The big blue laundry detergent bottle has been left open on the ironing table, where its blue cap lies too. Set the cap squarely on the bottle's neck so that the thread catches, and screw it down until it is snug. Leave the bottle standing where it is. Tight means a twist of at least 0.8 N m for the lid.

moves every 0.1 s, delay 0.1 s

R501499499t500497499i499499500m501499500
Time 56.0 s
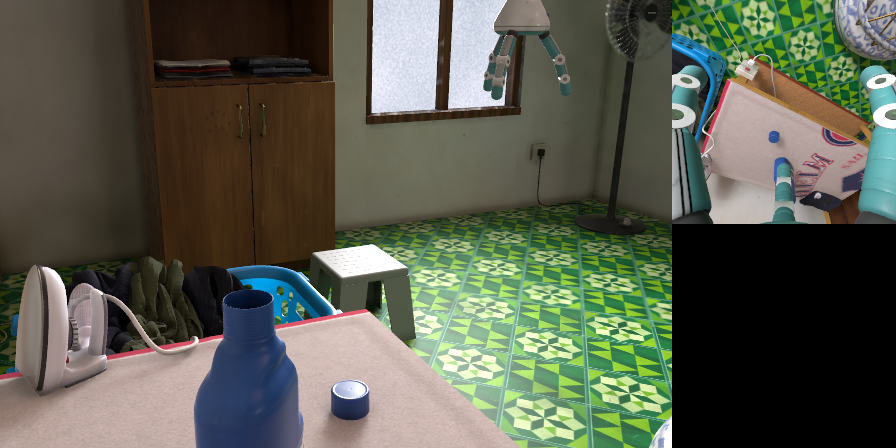C517 R581530540500600500539500408142t500418647i571541647m429541647e628461586

Rt500496498i494497501m506497501
Ri478487506m522487506
Ri478487505m522487505
Ri478487504m522487504
Ri478487501m522487501
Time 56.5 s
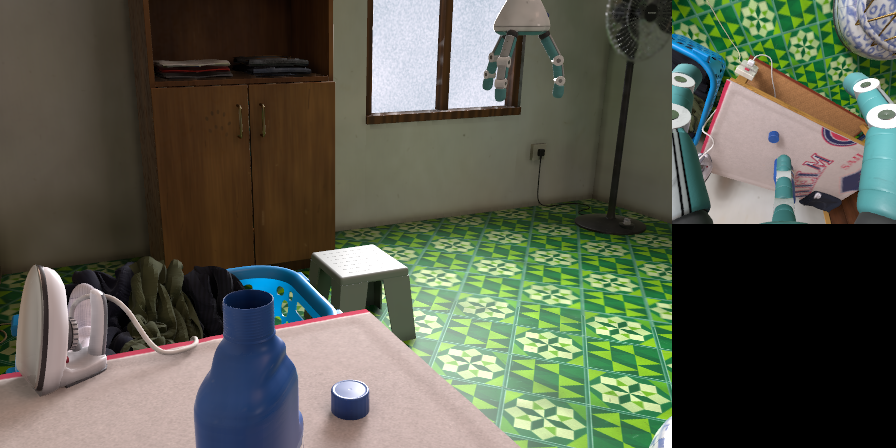C517 R581530540501600500539500408116t500414645i549528652m451528652e628461585

Ri478487499m522487499
Ri478488497m522488497
Ri478488495m522488495
Ri484491495m516491495
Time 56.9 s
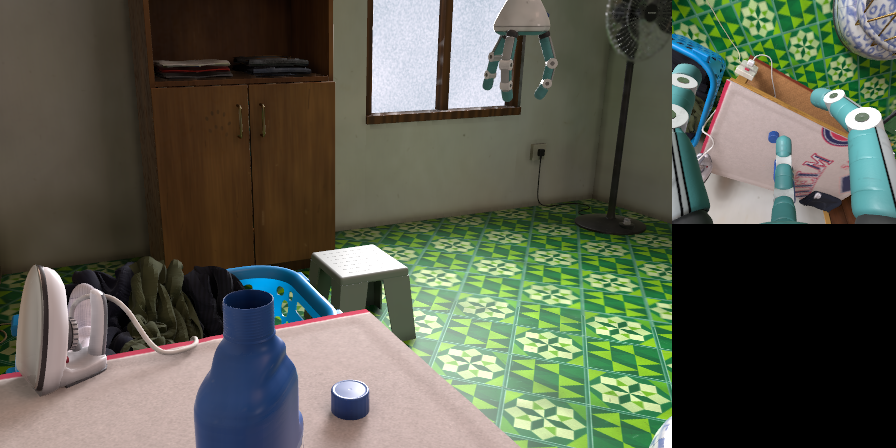C517 R581530540501600500539500408077t500414645i523514650m477514650e628461585

Rt500499500
Rt500498499
Rt500498500
Rt500498500
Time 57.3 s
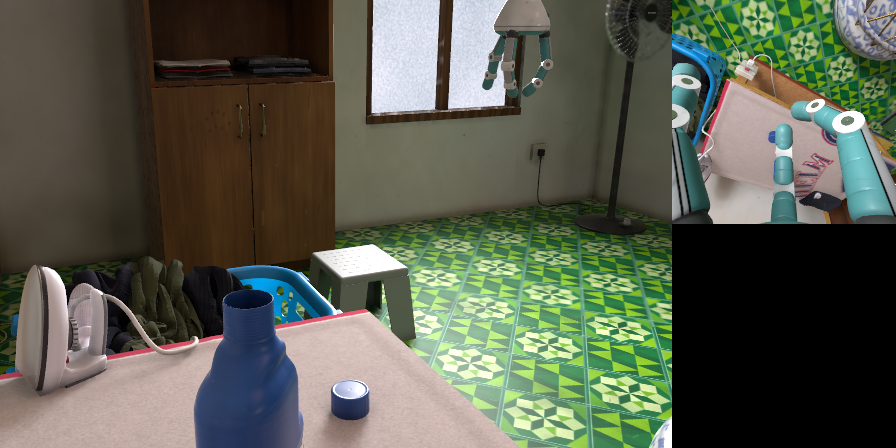C517 R581530540501600500539500408064t500412644i514508647m486508647e628461585

Rt500499500
hold
hold
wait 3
R489494488499510502500
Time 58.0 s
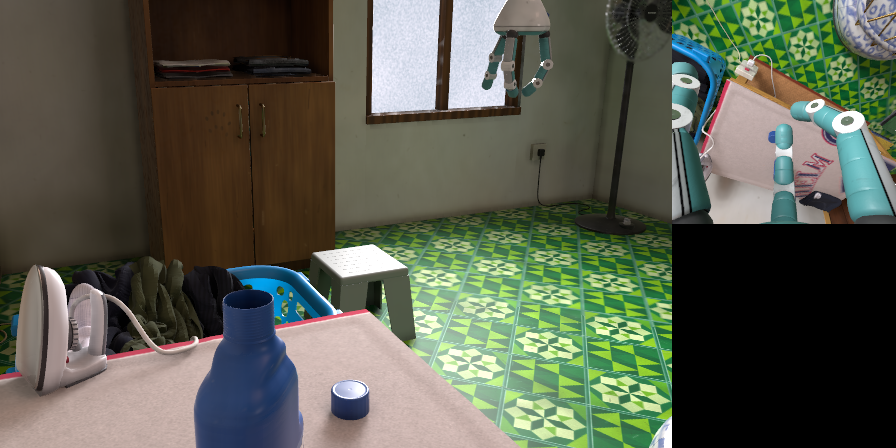C517 R581530540501600500539500408064t500411644i514508647m486508647e628461586

R476489476498521503500
R461482461497534505500
R451477452495542506500e453508468
R446472446493547507500e450506463
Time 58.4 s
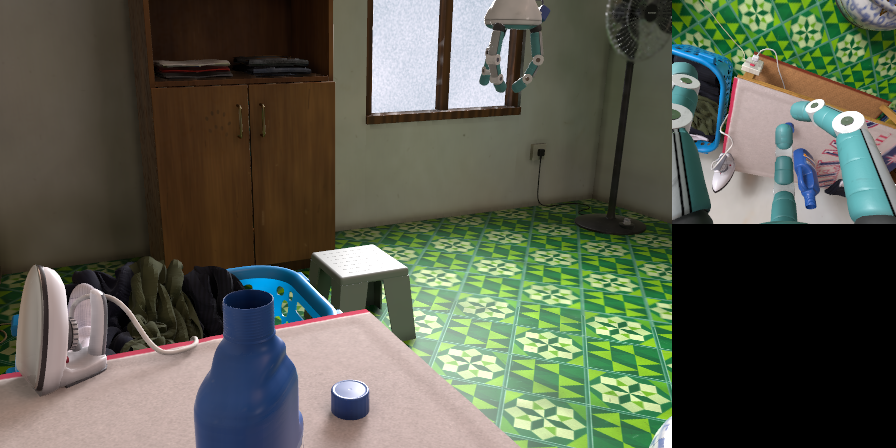C517 R569524529495600497504497400064t500411644i514508647m486508647e618463579

R444469446492549507500e449498462
R447468448491549506500e452486466
R450468450490548505500e456483467
R452467451489548505500e460486465
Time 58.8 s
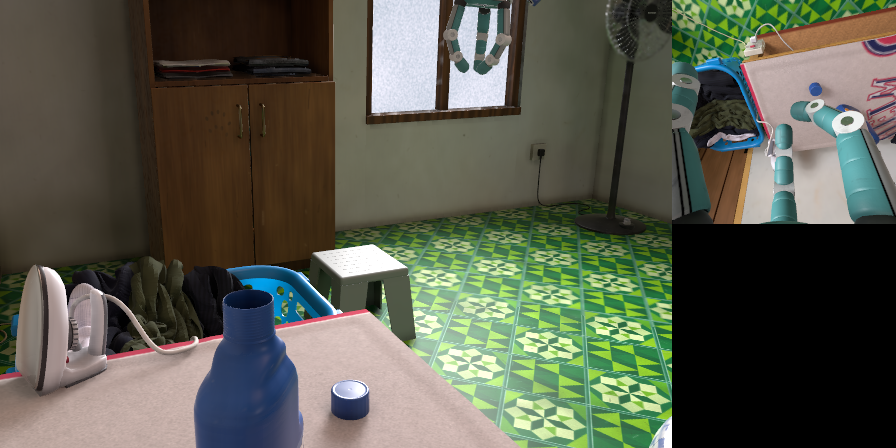C517 R551515512487599493453487413064t500411644i514508647m486508647e602461568

R452466452488548505500e463491463
R455468454487548504500e467485467
R457471457486547503500e471484470
R459472459485547503500e474487469
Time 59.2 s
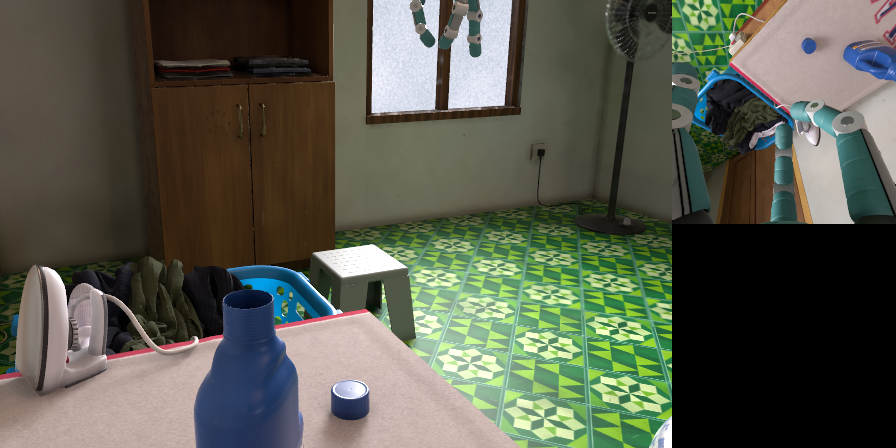C517 R538506500479597489420477444064t500411644i514508647m486508647e591457557

R460473460484547503500e477492468
R461477461482548502500e480499468
R464481463481548502500e484501469
R466486467480548501500e488505472
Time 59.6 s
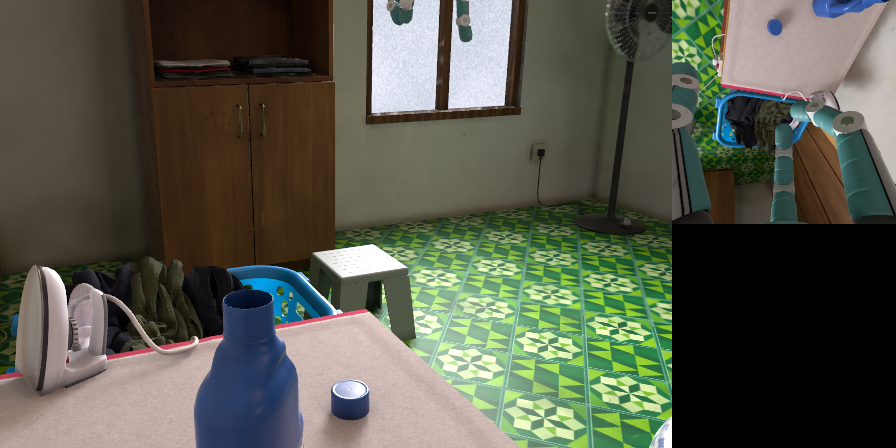C517 R525499487471594484405470496064t500411644i514508647m486508647e584455546

R469491470479547501500
R472497474478547500500
R474503476477546500500
R477510480477545499500
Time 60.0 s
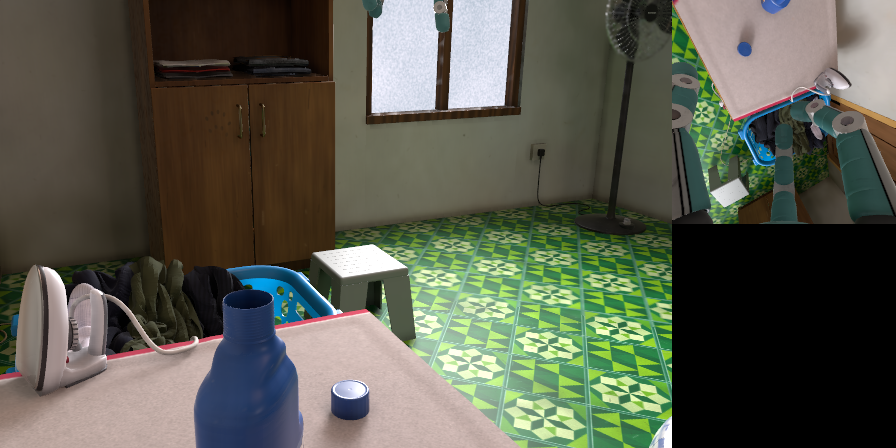C517 R515497478462591481417476550064t500411644i514508647m486508647e581459537

R481516483476542499500e506514495
R486520489478537499500e510514501
R490520494481531499500e511514504
R495517497487522499500e509515501
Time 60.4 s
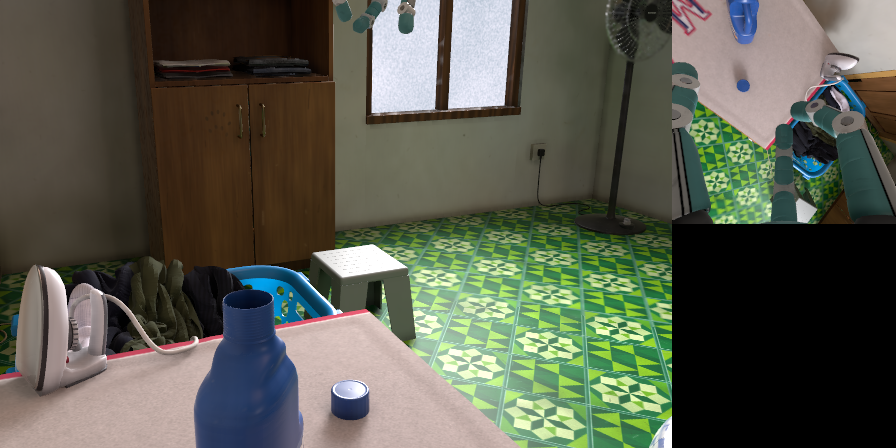C517 R509503473455586477445494584064t500411644i514508647m486508647e583464535

R497509499492513500500e506511501
R500504500e503505501
hold
hold
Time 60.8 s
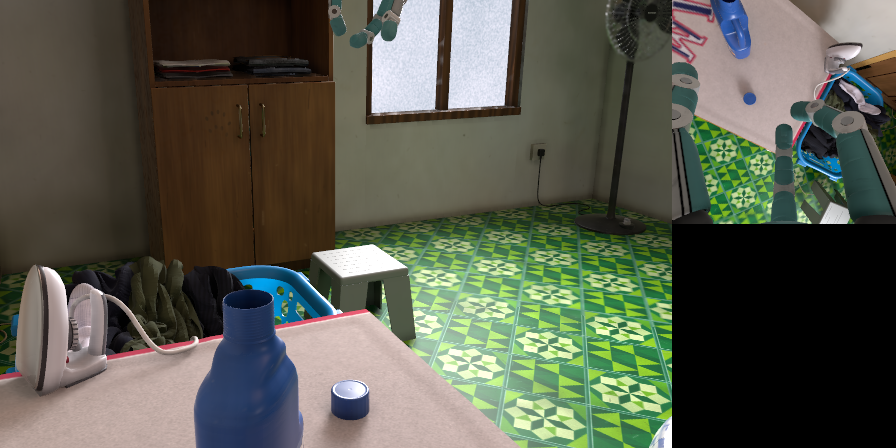C517 R508505473453585476455500589064t500411644i514508647m486508647e585466535

hold
R501499499
R501501499
R501504499e500505500
R501508500e500509501
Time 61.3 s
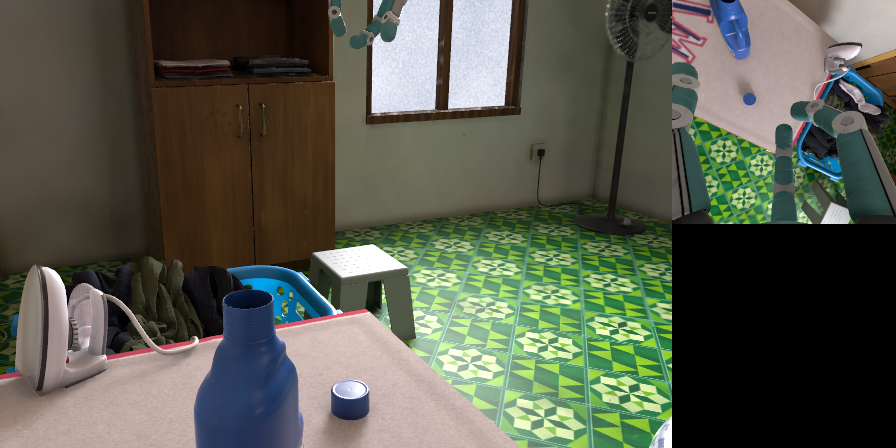C517 R508506473453585476455500589064t500411644i514508647m486508647e585466535

R501512500e499514501
R501516500e499518500
R501521499e500523500
R501525499e500526500
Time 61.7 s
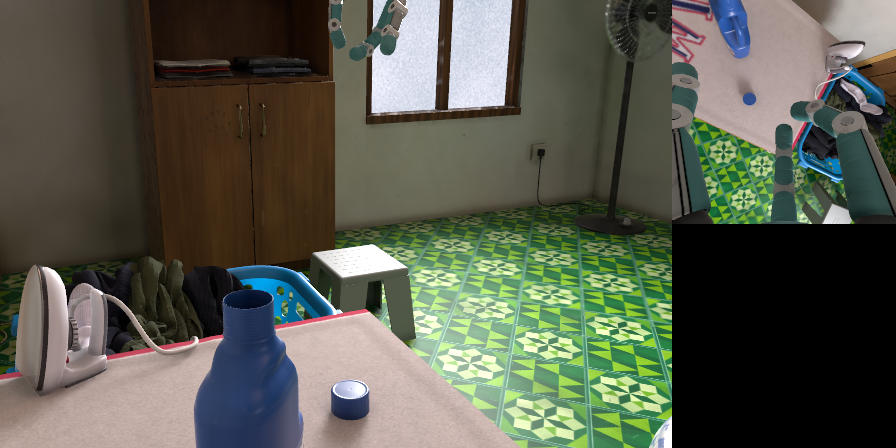C517 R508511473453585476455500589064t500411644i514508647m486508647e585472535

R502529499e501530500
R502533499e501532500
R501533499e501533500
R501532500e501532500
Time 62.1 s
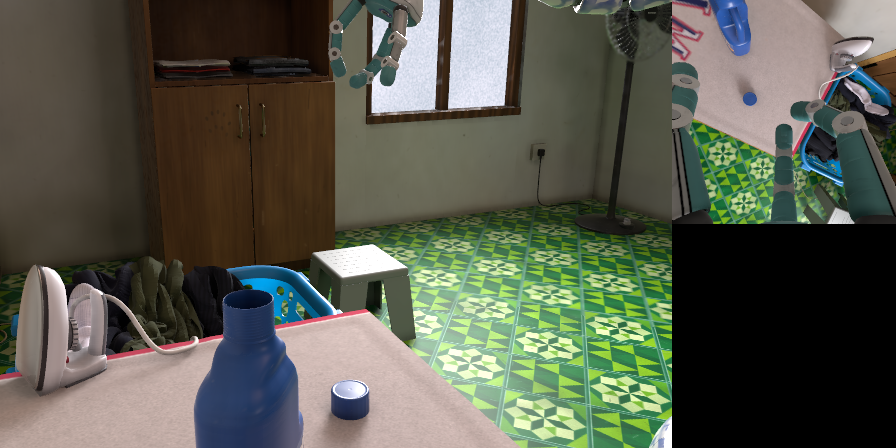C517 R508523473453585476455500589064t500411644i514508647m486508647e585481535

R501528500e500529500
R501526500e500528500
R501526499e500527500
R501526499e500527500
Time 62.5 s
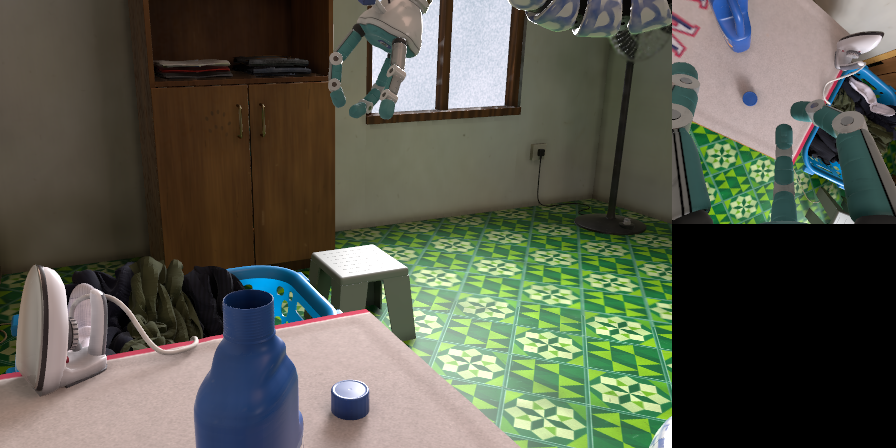C517 R508531473453585476455500589064t500411644i514508647m486508647e585490535

R501525499e500527500
R502526500e500528500
R501526500e500527500
R501524500e500526500
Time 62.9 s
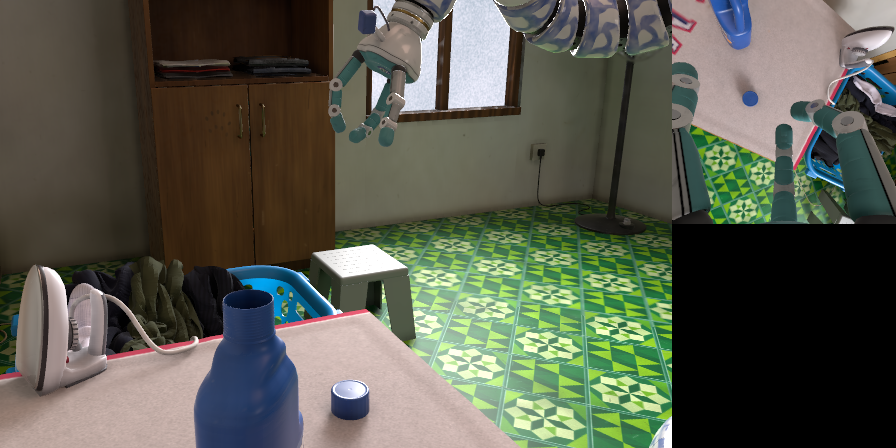C517 R508539473453585476455500589064t500411644i514508647m486508647e585499535

R501524499e500525500
R501524499e500525500
R501524499e500525500
R501524500e500525500
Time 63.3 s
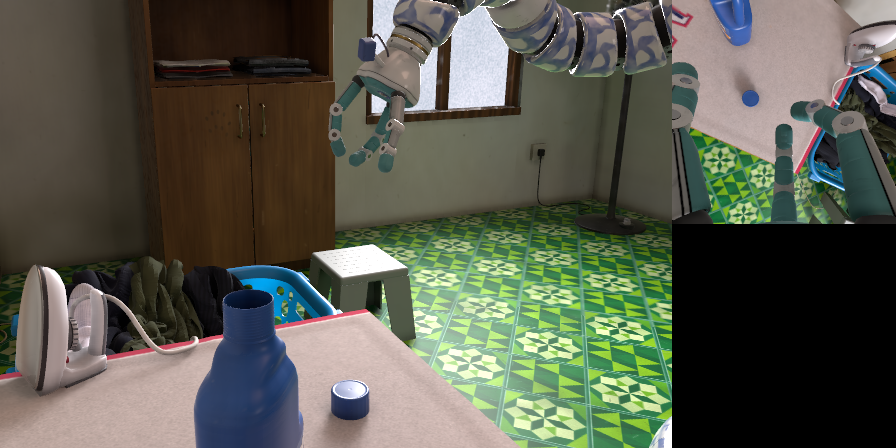C517 R508548473453585476455500589064t500411644i514508647m486508647e585507535

R501523500e500524501
R501523500e500525501
R501524499e500526500
R501525499e500527500
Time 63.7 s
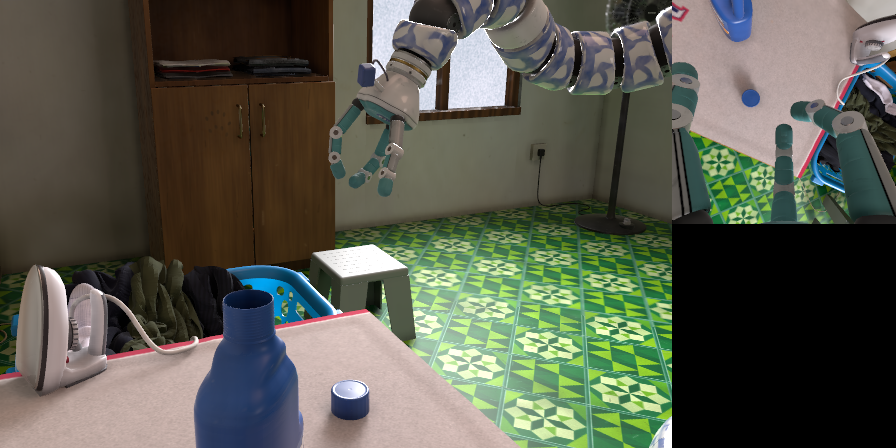C517 R508556473453585476455500589064t500411644i514508647m486508647e585515535

R501526499e500527500
R501526500e500528500
R501526500e500527500
R501524500e500526500
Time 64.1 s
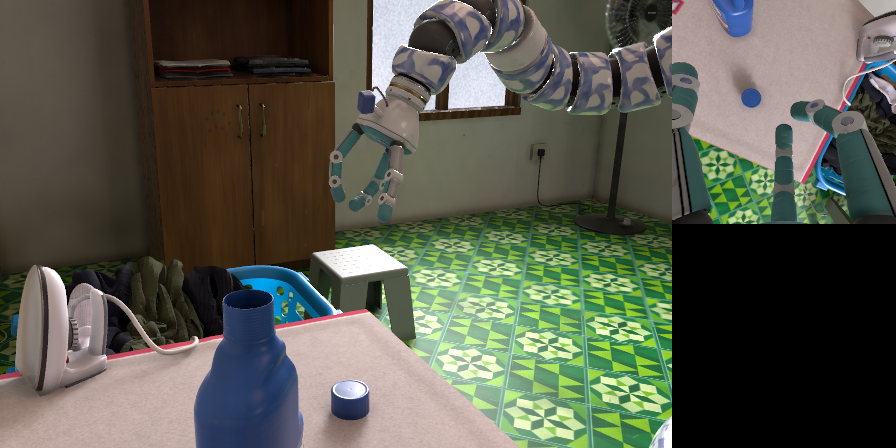C517 R508563473453585476455500589064t500411644i514508647m486508647e585523535

R501524500e500525500
R501522499e500524500
R501523500e500524500
R501522499e500523500
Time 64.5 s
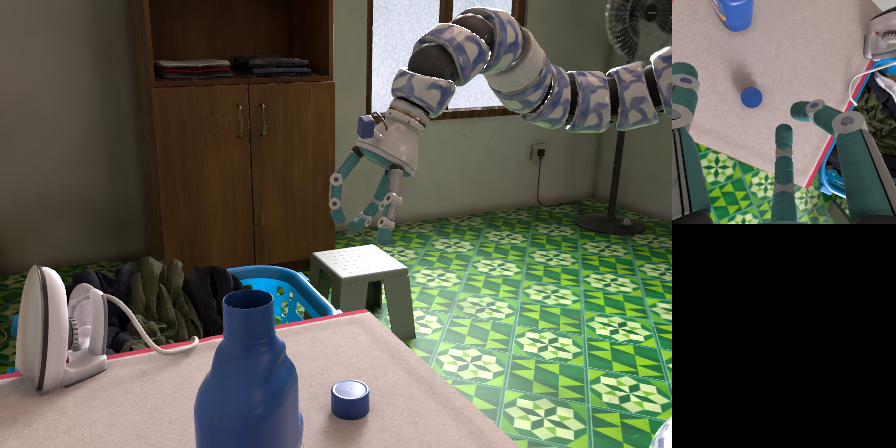C517 R508571473453585476455500589064t500411644i514508647m486508647e585531535

R501522500e500524501
R501524499e500526500
R501526500e500527500
R501525500e500526500
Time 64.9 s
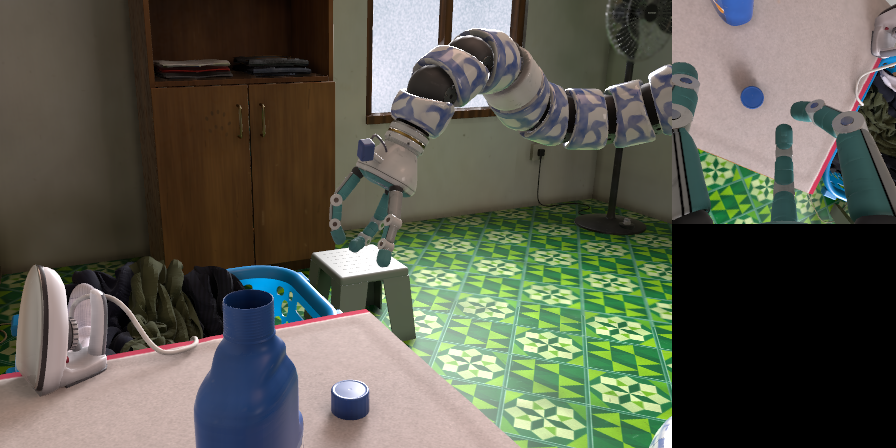C517 R508579473453585476455500589064t500411644i514508647m486508647e585539535

R501523500e500525501
R501524500e500526500
R501524499e499525500
R501526499e500527500
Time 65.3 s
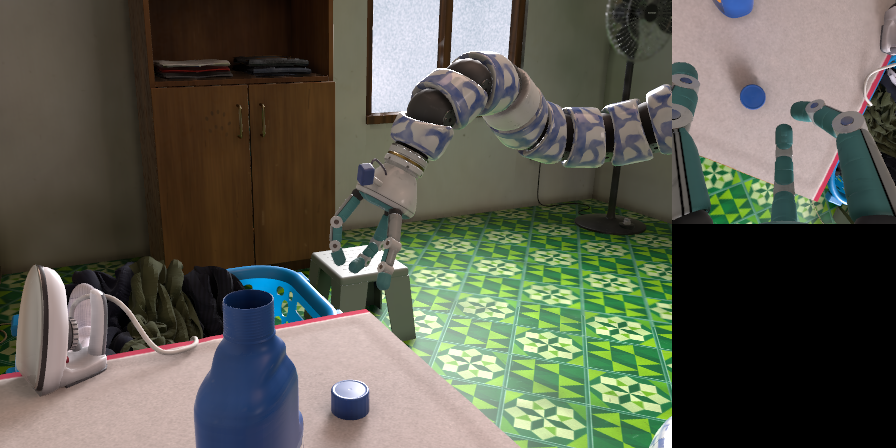C517 R508588473453585476455500589064t500411644i514508647m486508647e585547535

R501527499e500528500
R501527500e500528500
R500525500e500527500
R500524500e500526500
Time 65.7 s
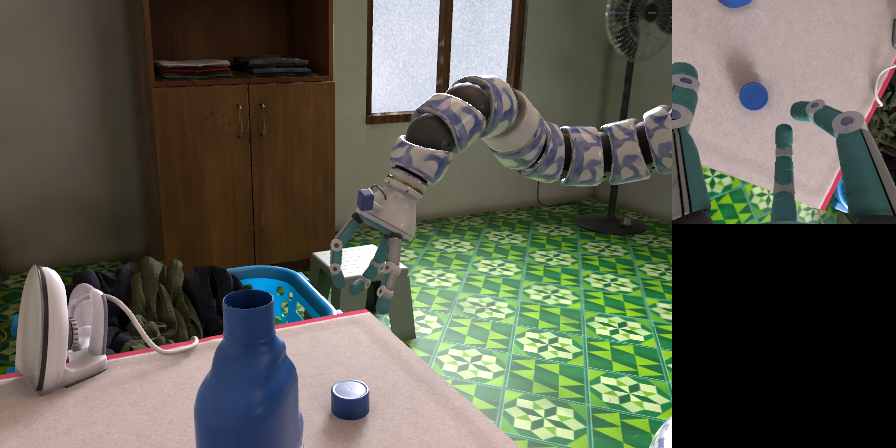C517 R508596473453585476455500589064t500411644i514508647m486508647e585556535

R501523500e499525500
R501521500e499524501
R501518500e498522501
R501514500e498517500
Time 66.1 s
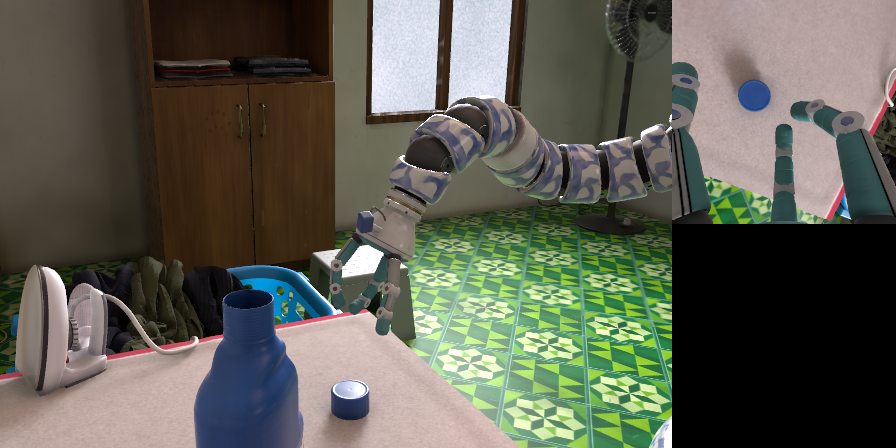C517 R508603473453585476455500589064t500411644i514508647m486508647e585563535

R500509500e499512500
hold
hold
hold
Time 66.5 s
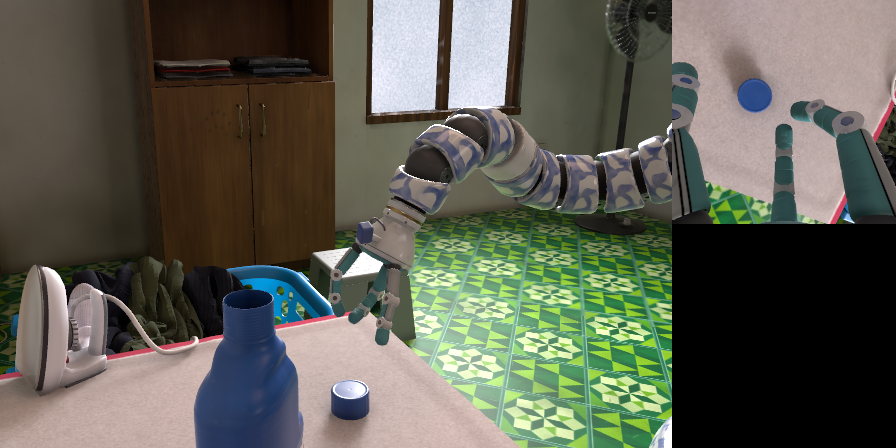C517 R508605473453585476455500589064t500411644i514508647m486508647e585566535

R501500500
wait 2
R501502499
R501508499e500509500
R501517499e500518500
R501526500e500526500
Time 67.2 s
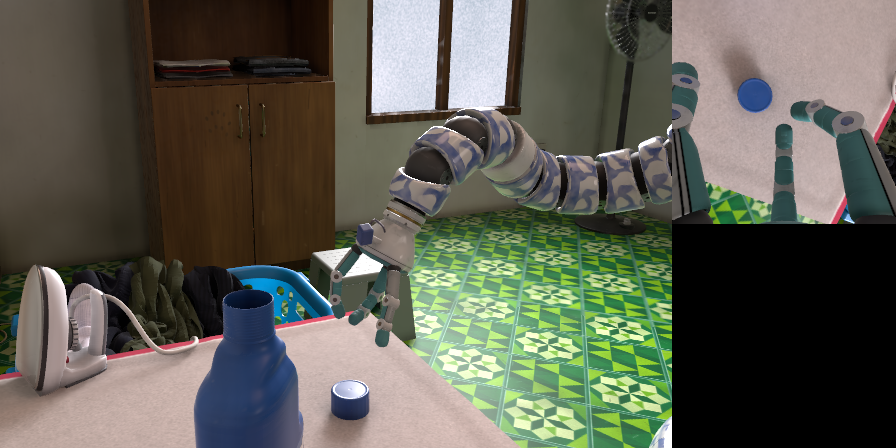C517 R508608473453585476455500589064t500411644i514508647m486508647e585568535

R501530500e501530500
R500529500e501529500
R500523499e499526500
R500514499
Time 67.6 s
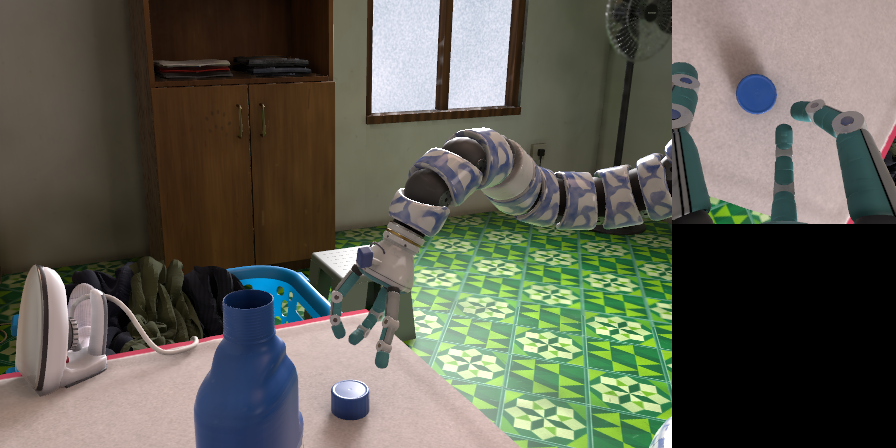C517 R508616473453585476455500589064t500411644i514508647m486508647e585577535

hold
R501501500
hold
hold
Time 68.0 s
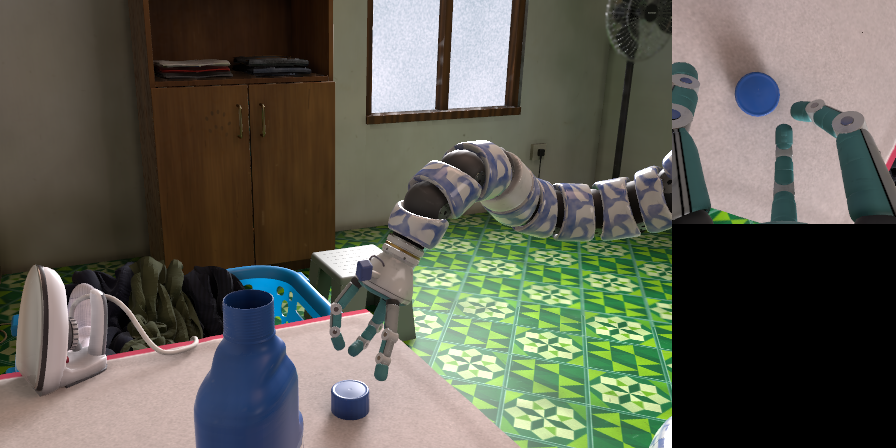C517 R508619473453585476455500589064t500411644i514508647m486508647e585579535

R500506501
R498514502
R497523502
R495530501
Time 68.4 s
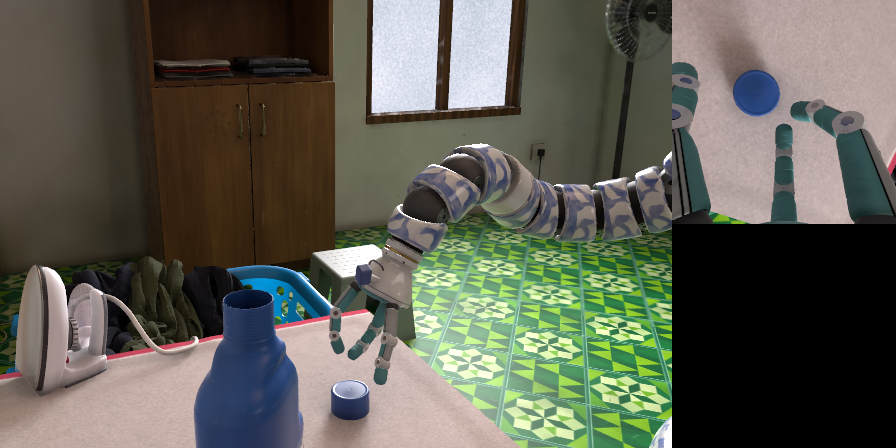C517 R507622473453585476455500590064t500411644i514508647m486508647e585581535

R495532500
R494533500
R495528499
R495521498500501501500
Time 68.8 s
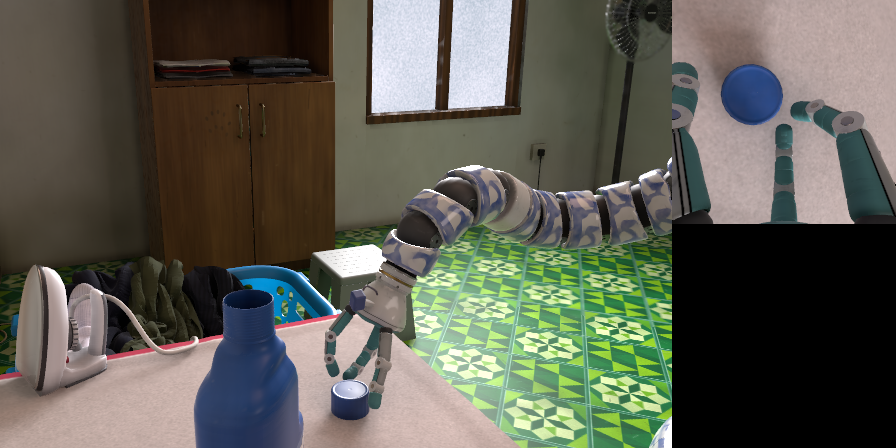C517 R505633473453585476455500589064t500411644i514508647m486508647e587587533

R497512498
R499506499
hold
hold
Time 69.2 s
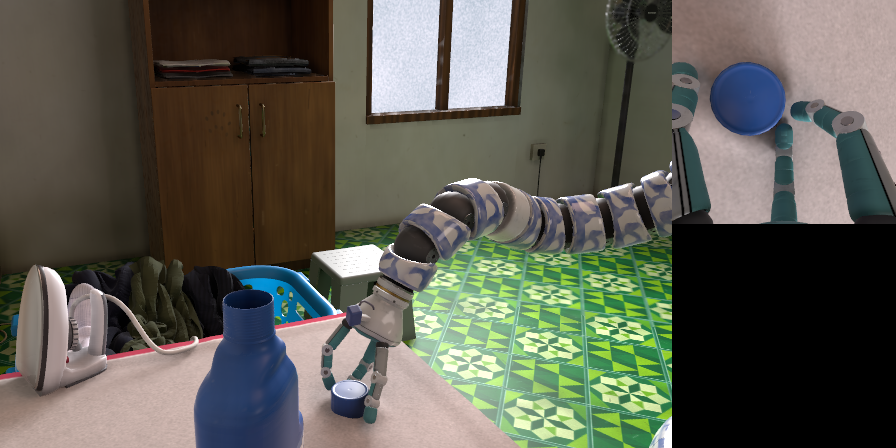C517 R504636473452585477456500590063t500411644i514508647m488508646e587589532

hold
Rt500511502i496498500m503498501
Rt500512502
Rt500514502i496498500
Rt500516500i496497500m504497500
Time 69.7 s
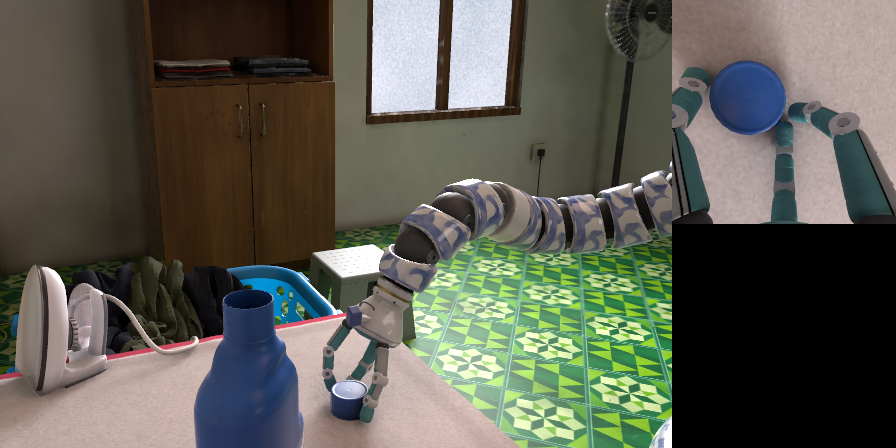C517 R504636473452585477456500590051t500424646i511506647m491506647e587589532

Rt500516500i496497500m504497500
Rt500508500i496497500m504497500
Ri495497500m504497500
Ri499500499m505497499
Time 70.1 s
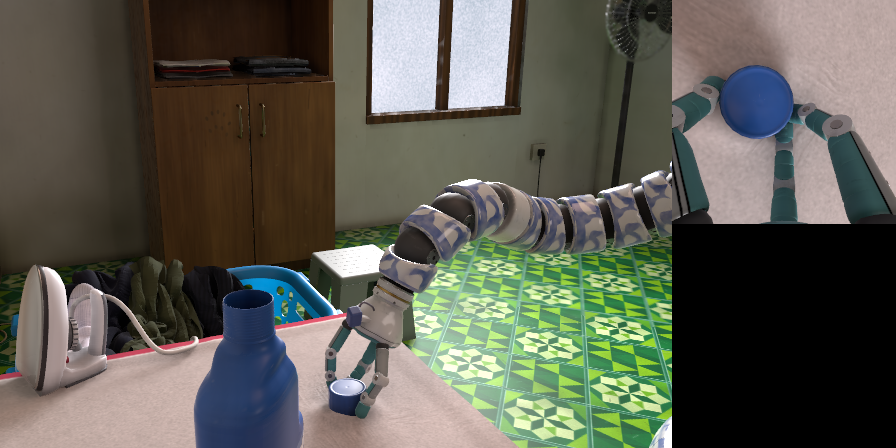C517 R504636473452585477456500590039t500434646i508504648m494503648e587589532

Rm506497499
Rt500514501i490495495m509495495
Rt500530498i474485481m523487481
Rt500543493i462479465m534480464
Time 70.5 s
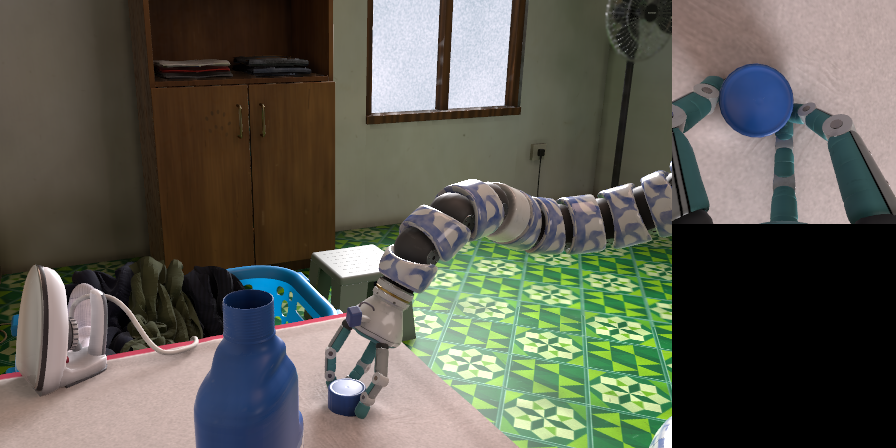C517 R504636473452585477456500590034t500437646i506504647m497503647e587589532

Rt500547491i461477458m536478458
Ri462477459
hold
hold
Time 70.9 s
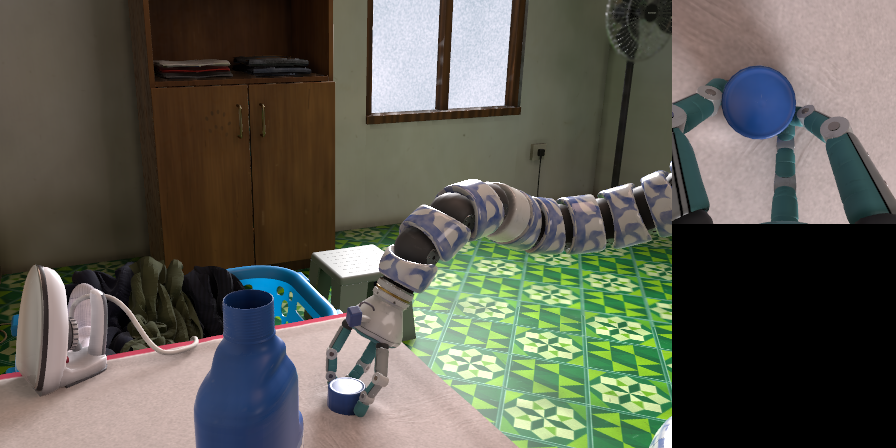C517 R504636473452585477456500590033t500439646i506505647m497504647e587589532

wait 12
R500498500
hold
hold
hold
R501494501
R501490502
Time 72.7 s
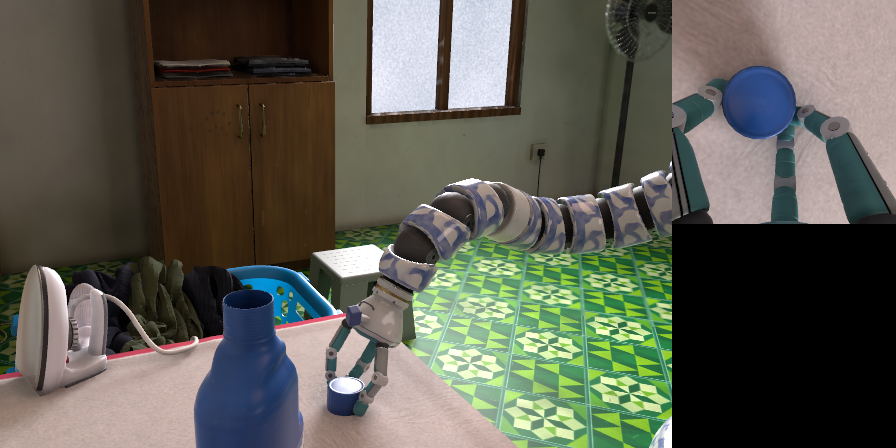C517 R504636473452585477456500590033t500439646i506505647m497504647e587589532

R502487504495500502500
R503487505491500504500t500545491i462475459m537476458e510502524
R504488507486500506500e516508532
R504489508485500507500e520511534
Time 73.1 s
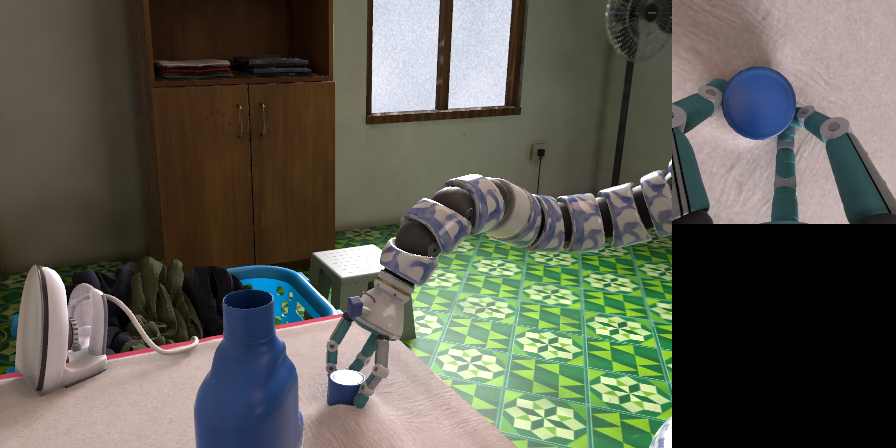C517 R505632474450582472456504590033t500439646i505505647m497504647e589589538

R504490509483500508500i461475458e522515534
R505492510483499508500
R506493511483499508500
R506492511483499508500
